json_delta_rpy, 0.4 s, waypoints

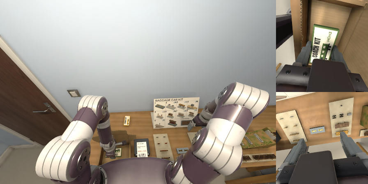R 323 -433 256, 0 0 -100, 0 -100 0, 94. L 242 156 115, 1 0 -100, 100 -1 1, 54. Base. Camera 25 -6 914, 72 -4 -69, -6 -100 0

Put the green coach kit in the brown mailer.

{"right": {"position": {"x": -0.6, "y": -0.2, "z": 0.1}, "rotation": {"roll": 0.0, "pitch": -0.1, "yaw": 0.0}}, "left": {"position": {"x": 2.6, "y": 0.3, "z": -29.6}, "rotation": {"roll": 0.3, "pitch": 0.0, "yaw": 0.0}, "grip": 0.47}}
